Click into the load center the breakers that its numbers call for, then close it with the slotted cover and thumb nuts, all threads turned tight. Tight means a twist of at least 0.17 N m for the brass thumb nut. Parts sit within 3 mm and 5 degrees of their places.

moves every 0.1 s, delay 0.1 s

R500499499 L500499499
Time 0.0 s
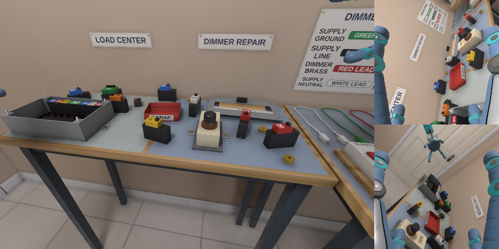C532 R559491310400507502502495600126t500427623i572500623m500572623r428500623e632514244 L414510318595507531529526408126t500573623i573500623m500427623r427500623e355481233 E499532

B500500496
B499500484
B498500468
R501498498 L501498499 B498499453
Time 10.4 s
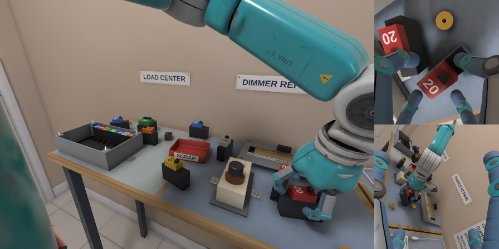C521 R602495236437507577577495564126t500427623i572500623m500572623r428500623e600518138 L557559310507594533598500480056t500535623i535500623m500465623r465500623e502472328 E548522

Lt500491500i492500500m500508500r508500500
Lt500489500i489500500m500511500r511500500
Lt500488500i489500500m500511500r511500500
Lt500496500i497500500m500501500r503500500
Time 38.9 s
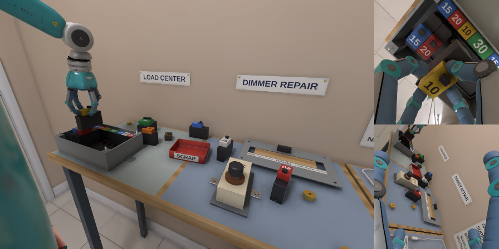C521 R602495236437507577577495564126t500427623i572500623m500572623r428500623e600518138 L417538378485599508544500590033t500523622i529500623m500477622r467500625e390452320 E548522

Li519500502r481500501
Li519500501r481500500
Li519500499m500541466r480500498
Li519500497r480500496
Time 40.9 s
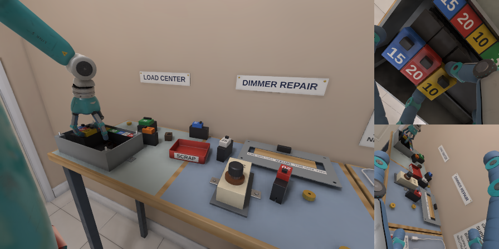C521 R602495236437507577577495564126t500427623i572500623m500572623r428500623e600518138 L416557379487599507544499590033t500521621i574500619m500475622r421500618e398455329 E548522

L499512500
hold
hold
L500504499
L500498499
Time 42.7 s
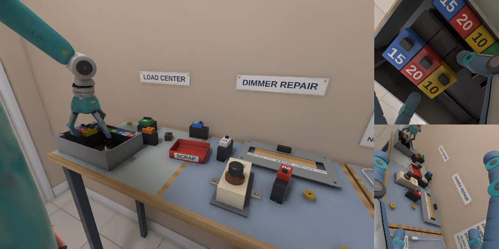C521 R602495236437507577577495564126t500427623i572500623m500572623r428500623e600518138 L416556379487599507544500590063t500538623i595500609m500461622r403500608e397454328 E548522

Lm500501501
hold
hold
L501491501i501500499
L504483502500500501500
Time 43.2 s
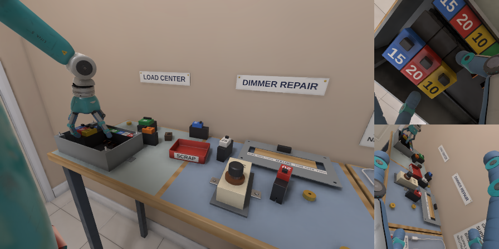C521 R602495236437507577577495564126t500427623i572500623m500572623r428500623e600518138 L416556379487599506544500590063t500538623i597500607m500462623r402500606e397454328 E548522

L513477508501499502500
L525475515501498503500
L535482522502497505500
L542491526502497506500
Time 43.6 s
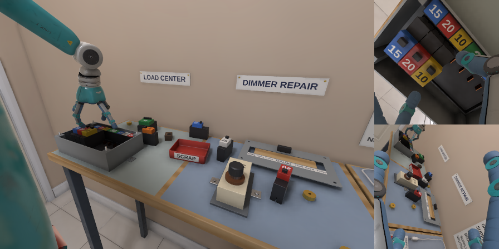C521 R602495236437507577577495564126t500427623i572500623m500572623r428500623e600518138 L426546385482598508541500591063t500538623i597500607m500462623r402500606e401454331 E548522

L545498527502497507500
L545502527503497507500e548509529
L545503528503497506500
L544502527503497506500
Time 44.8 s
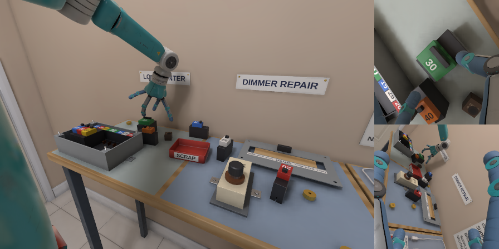C521 R602495236437507577577495564126t500427623i572500623m500572623r428500623e600518138 L463548408463592513533500595063t500538623i597500607m500462623r402500606e443466349 E548522

L500499500
Lt500503500i477500514m500497500r524500515
Li464500516r537500517
Li467500513
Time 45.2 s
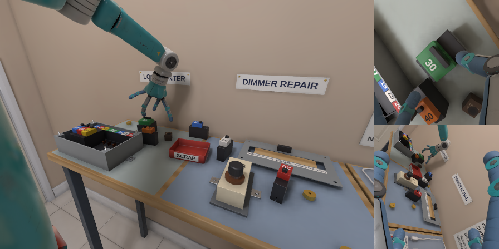C521 R602495236437507577577495564126t500427623i572500623m500572623r428500623e600518138 L463548408463592513533500594065t500539623i587500614m500461623r412500614e443467349 E548522

Li478500505r522500505
Li485500501r515500501
Li487500500r513500500
Li487500500r512500500
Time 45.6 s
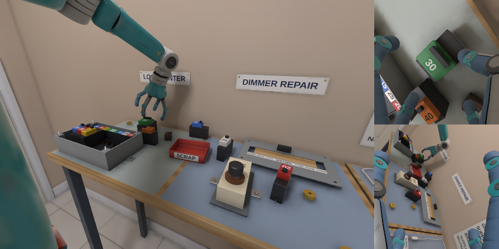C521 R602495236437507577577495564126t500427623i572500623m500572623r428500623e600518138 L463548408463592513533500594068t500541623i557500623m500459623r443500623e443467349 E548522

Li487500500r512500500
Lt500497500i495500501m500504500r504500501
Lt500487498i484500499m500518497r516500499
L499499500t500501500i496500500m500499500r505500500
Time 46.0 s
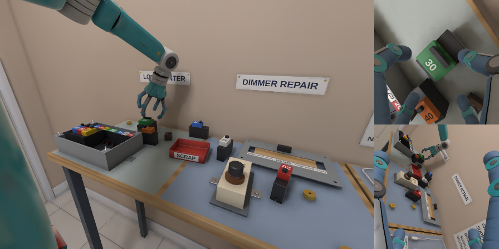C521 R602495236437507577577495564126t500427623i572500623m500572623r428500623e600518138 L463548408463592513533500594065t500539623i545500623m500461623r454500623e443466349 E548522

L497504501t500502500i497500499m500498500
L494510501t500507501i503500500m500491501
L492516502m500495501
L491519503
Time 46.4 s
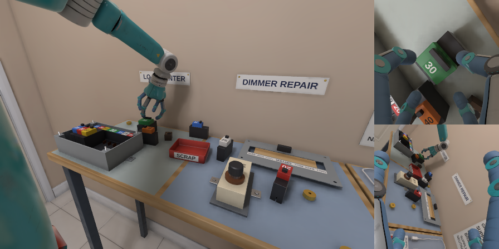C521 R602495236437507577577495564126t500427623i572500623m500572623r428500623e600518138 L461551409463592513533500595065t500539623i540500623m500462623r460500623e443469350 E548522

L492517503
L494512502
L496506501
hold
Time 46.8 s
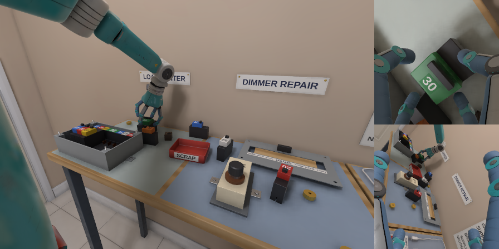C521 R602495236437507577577495564126t500427623i572500623m500572623r428500623e600518137 L458558410463592513533500594068t500540623i541500623m500460623r459500623e444473350 E548522

hold
hold
Lt500491500i492500500m500509500r508500500
Lt500488500i488500500m500512500r512500500
Lt500488500i488500500m500512500r512500500
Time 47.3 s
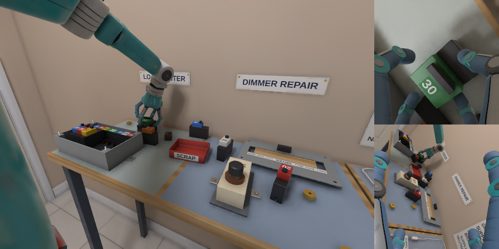C521 R602495236437507577577495564126t500427623i572500623m500572623r428500623e600518138 L458558410463592513533500594060t500536623i538500623m500463623r463500623e444473350 E548522

Lt500487500i488500500m500513500r509500500
Lt500494500i488500501m500511500r498500500
Lt500494500i501500500m500503500
Lt500493497i490500496m500511496r513500496
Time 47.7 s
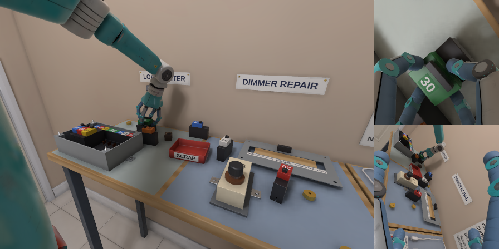C521 R602495236437507577577495564126t500427623i572500623m500572623r428500623e600518138 L458558410463592513533500594037t500524624i528500624m500474625r467500624e444473350 E548522

Lt500481490i473500485m500528484r532500486
Lt500472482i462500475m500540472r542500475
Lt500472482i460500473m500540471r541500474
L499495499t500472482i459500472m500540471r542500474
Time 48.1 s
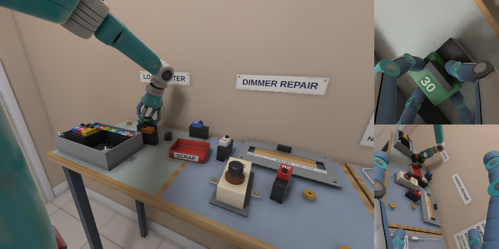C521 R602495236437507577577495564126t500427623i572500623m500572623r428500623e600518138 L458558410463592513533500594033t500522623i527500623m500475623r470500623e444473350 E548522

L499488499i459500471m500541470r542500473
L496476496t500470480i457500469m500542468r544500471
L492465491
L485461483500501500500
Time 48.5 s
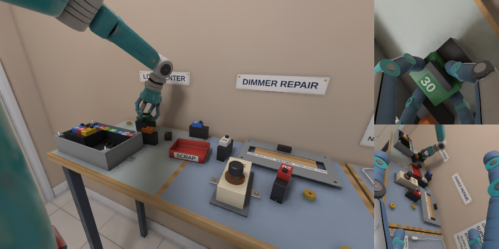C521 R602495236437507577577495564126t500427623i572500623m500572623r428500623e600518137 L456548407463592513533500594033t500522623i527500623m500475623r471500623e439467349 E548522

L477465474500503500500e460467488
L471474467500503500500
L468484463500503500500
L466491461500504500500
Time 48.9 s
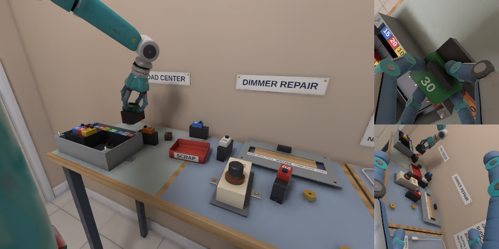C521 R602495236437507577577495564126t500427623i572500623m500572623r428500623e600518138 L445539395464592515537500593033t500522623i527500623m500475623r471500623e419455342 E548522

L466495461500504500500
L468496463500503500500
L470496466500503500500
L476497472499503500500
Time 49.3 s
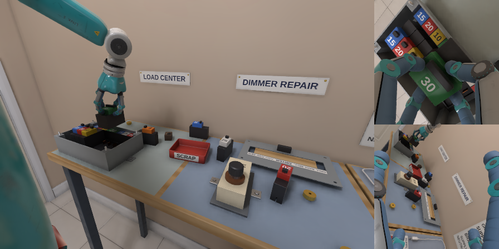C521 R602495236437507577577495564126t500427623i572500623m500572623r428500623e600518138 L431538379465592517542499591033t500522623i527500623m500475623r471500623e401453330 E548522

L483497480499502500500
L491497489
L496498496
Li457500468m501542467r544500470
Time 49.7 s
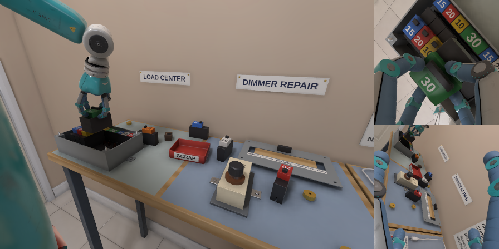C521 R602495236437507577577495564126t500427623i572500623m500572623r428500623e600518138 L426538374465592517544500590033t500522623i527500623m500475623r471500623e395452325 E548522

Lm501542467
Lm501542468
Li488500495m500532482r533500483
Li519500502m500529484r530500486
hold
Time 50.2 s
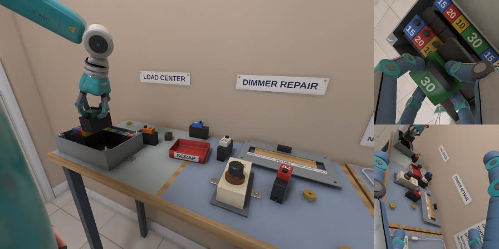C521 R602495236437507577577495564126t500427623i572500623m500572623r428500623e600518138 L426538374465592517543500590033t500521622i529500623m500475624r472500623e395452325 E548522

Li519500502m500531483
Lt500473482i519500500m500532482r528500487
Li520500498m500526488
Li517500498r528499487
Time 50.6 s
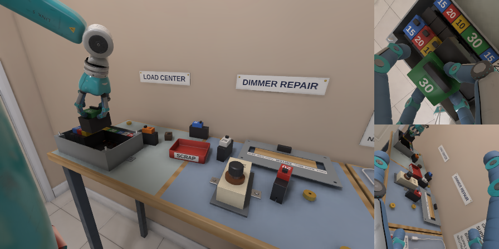C521 R602495236437507577577495564126t500427623i572500623m500572623r428500623e600518138 L426538374465592517543500590034t500520621i554500625m500473624r472500623e395452325 E548522

hold
hold
hold
L501501500498501500500
L502505501495501501500
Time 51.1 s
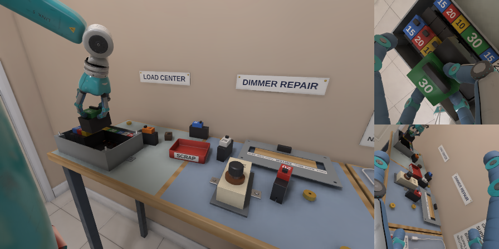C521 R602495236437507577577495564126t500427623i572500623m500572623r428500623e600518138 L426538374465592517544500590034t500519621i564500623m500472624r472500623e396453326 E548522

L501513501494501501500
L500521501495501500500
L499524501
L499522501
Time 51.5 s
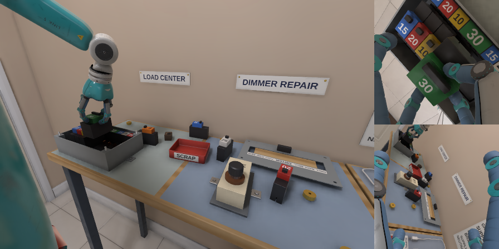C521 R602495236437507577577495564126t500427623i572500623m500572623r428500623e600518137 L426546374465593510545508589034t500519621i564500623m500472624r472500623e401454331 E548522

L499519500
L500517500
L500515500
L499513499
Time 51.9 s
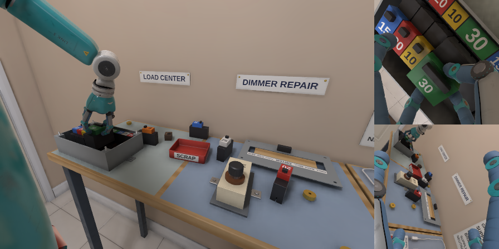C521 R602495236437507577577495564126t500427623i572500623m500572623r428500623e600518137 L426555375465593510545508589034t500519621i564500623m500472624r472500623e405456335 E548522

L500512500
L500513501
L499512499
Li499500500
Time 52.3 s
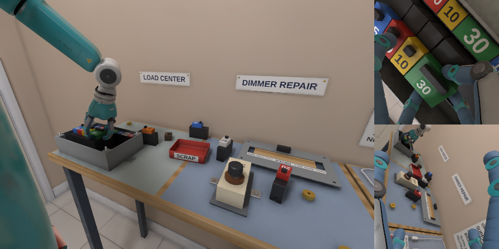C521 R602495236437507577577495564126t500427623i572500623m500572623r428500623e600518138 L426557376464593510545507589033t500517620i564500623m500470624r473500622e406457337 E548522

Lt500479487
hold
L499510499m500521493
L499505499
L499499499r521500492
L499497499
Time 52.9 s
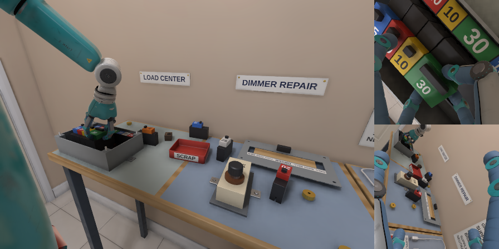C521 R602495236437507577577495564126t500427623i572500623m500572623r428500623e600518138 L426557375465593510545508589034t500517620i563500623m500470624r473500622e405457335 E548522

L500496499
L500496499
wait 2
L500497499t500488494m500511497r511500496
Lt500499500m500501500r501500500
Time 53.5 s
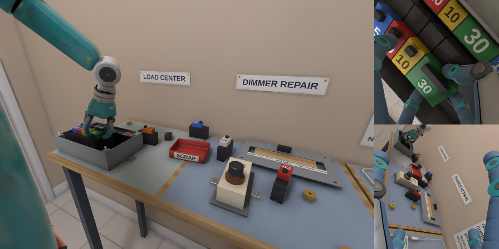C521 R602495236437507577577495564126t500427623i572500623m500572623r428500623e600518137 L426557375465593510545508589034t500518621i563500623m500470624r472500623e405457335 E548522

Lt500501500i502500500m500499500r499500500
L500498499t500502500i503500500m500497500r498500500
Lt500503499i505500500m500496499r497500499
Lt500513500i508500500m500489499r489500500
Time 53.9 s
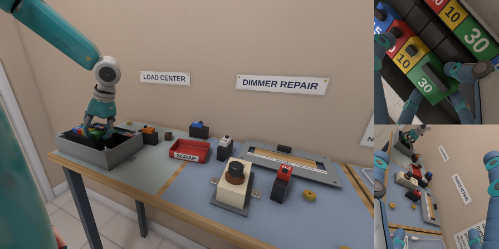C521 R602495236437507577577495564126t500427623i572500623m500572623r428500623e600518138 L426556375465593510545507589041t500521621i566500623m500467624r469500623e405457335 E548522

Lt500525501i506500500m500484499r484500500
Lt500522502m500487499
Lt500514501m500493499r491500500
hold
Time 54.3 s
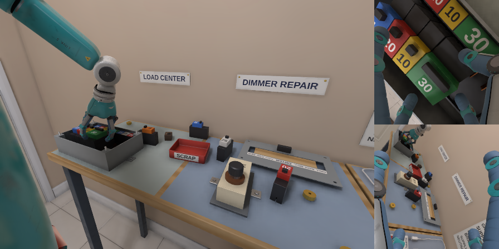C521 R602495236437507577577495564126t500427623i572500623m500572623r428500623e600518138 L426556375465593510545507589078t500545623i573500623m500453623r455500623e405456335 E548522

L500495500t500502500i498500500
L501487500500499500500i495500500
L508480502503495498500i494500500
L519475505506490495500i494500500
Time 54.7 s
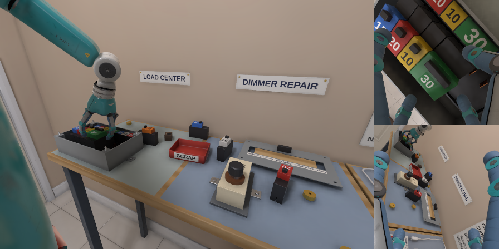C521 R602495236437507577577495564126t500427623i572500623m500572623r428500623e600518138 L428552375466593511542505591080t500547623i568500623m500453623r453500623e404455333 E548522

L531477508509484492500i494500500
L542485510511478490500i494500500
L547493512511475488500i493500500e522499514
L548498512511474487500i493500500
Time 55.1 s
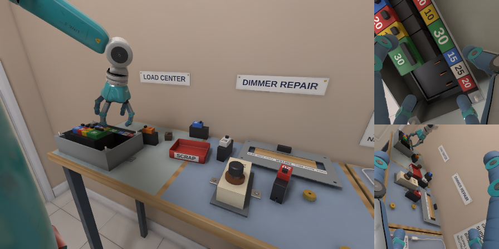C521 R602495236437507577577495564126t500427623i572500623m500572623r428500623e600518138 L445545380475596516512487598081t500547623i560500623m500453623r453500623e408454336 E548522

L549500512511474486500i493500500
L548502512510474486500i493500500
L547502512509474486500i493500500
L548501512508474485500i493500500
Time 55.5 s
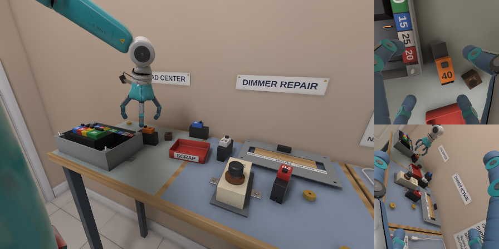C521 R602495236437507577577495564126t500427623i572500623m500572623r428500623e600518138 L467546385488597523470474592081t500547623i552500623m500453623r453500623e420456342 E548522

L549501513507473484500
L548502512506473484500e530505510
L548502512506474483500
L548501512505474482500
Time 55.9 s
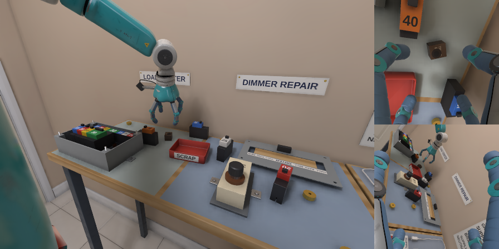C521 R602495236437507577577495564126t500427623i572500623m500572623r428500623e600518137 L489547391501595530431479570081t500547623i547500623m500453623r453500623e432459347 E548522

L545502511503475483500
L541501511502478485500
L533500508502482487500
L523500505502487490500
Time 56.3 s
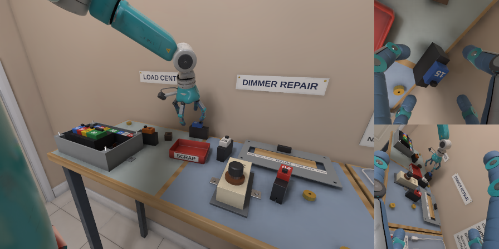C521 R602495236437507577577495564126t500427623i572500623m500572623r428500623e600518137 L507548396512593535409496542081t500547623i547500623m500453623r453500623e443464349 E548522

L512499503501493494500
L504498501
hold
hold
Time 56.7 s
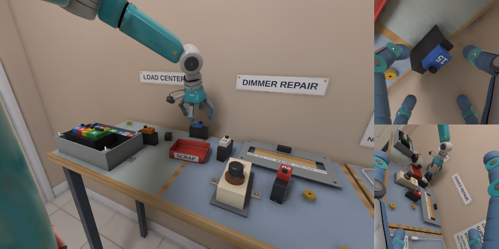C521 R602495236437507577577495564126t500427623i572500623m500572623r428500623e600518137 L511548397514592537407500536081t500547623i547500623m500453623r453500623e445465349 E548522

L499499500
L499502501t500492500i492500500m500509500r508500500
L500508503t500488500i488500500m500512500r512500500
L501514505t500498500i499500500m500502500r502500500
L501518507t500490498i485500497m500515497r515500497
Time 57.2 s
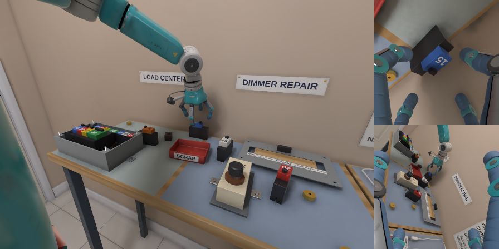C521 R602495236437507577577495564126t500427623i572500623m500572623r428500623e600518138 L511551398514592537407500537065t500539623i540500624m500461623r460500623e447467350 E548522

L501518506t500497500i496500500m500503500r503500500e512511501
L500514505t500490498i485500497m500514497r514500497
L501508503t500480494i472500490m500527490r527500490
Lt500502501i503500501m500497501r498500501
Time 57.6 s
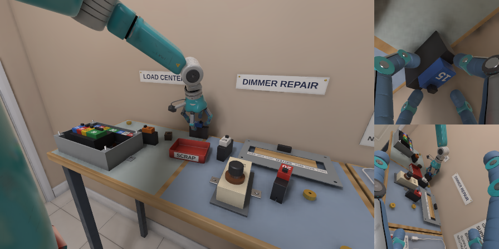C521 R602495236437507577577495564126t500427623i572500623m500572623r428500623e600518138 L511558401514592537407500537048t500531622i530500622m500470621r470500621e450471350 E548522

Li511500503
Lt500510503m500485504
Lt500504501m500493502
Lm500498500
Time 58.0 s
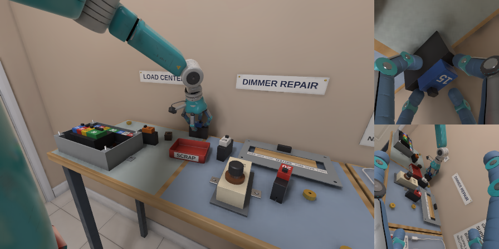C521 R602495236437507577577495564126t500427623i572500623m500572623r428500623e600518138 L512558401514592537407500537057t500535623i533500623m500465623r467500623e451471350 E548522

Lt500491500i490500500m500510500r509500500
Lt500487500i488500500m500513500r512500500
Lt500487500i487500500m500513500r512500500
Lt500495498i494500498m500506498r506500498
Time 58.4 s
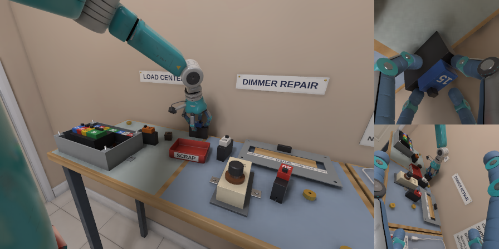C521 R602495236437507577577495564126t500427623i572500623m500572623r428500623e600518138 L512558401514592537407500537041t500526624i526500624m500472624r474500623e451471350 E548522

Lt500487494i481500491m500519491r518500491
Lt500476486i469500479m500534478r531500480
L499494500t500471482i466500474m500540471r534500475
L499486499500501501500t500471481m500540471
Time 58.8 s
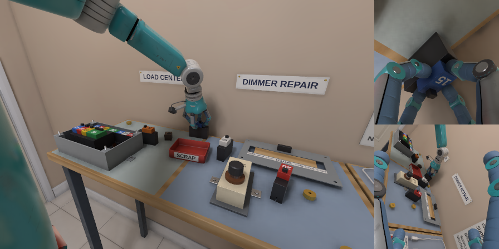C521 R602495236437507577577495564126t500427623i572500623m500572623r428500623e600518137 L511558401514592537407500537034t500523622i517500620m500476622r483500619e450471350 E548522

L496475498501507504500r531500477
L490465495501517508500i467500474m500539471
L483463493502527513500
L477469491503535518500
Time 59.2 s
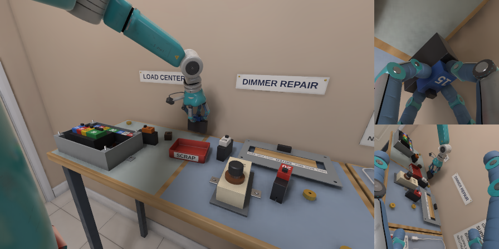C521 R602495236437507577577495564126t500427623i572500623m500572623r428500623e600518137 L508547399513593536415491552033t500523622i517500620m500476622r484500619e444463349 E548522

L475477489502541520500
L475484489501543520500e481484495
L474489489501543520500
L474492489500543520500
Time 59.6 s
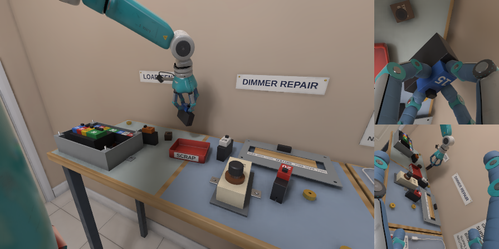C521 R602495236437507577577495564126t500427623i572500623m500572623r428500623e600518137 L498539395506594533465471589033t500523622i517500620m500476622r484500619e436456347 E548522

L474494489499543520500
L475495489498544519500
L475495489497544519500
L474495490496544519500
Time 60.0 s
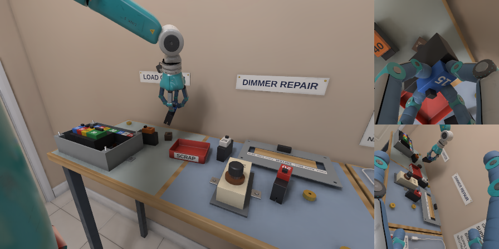C521 R602495236437507577577495564126t500427623i572500623m500572623r428500623e600518137 L487537390499595530535472589033t500523622i517500620m500476622r484500619e428454345 E548522

L474495490496544519500r530500478
L474495489495543518500e485494493
L475495489494544517500e485494493
L475495489493544517500e485496493
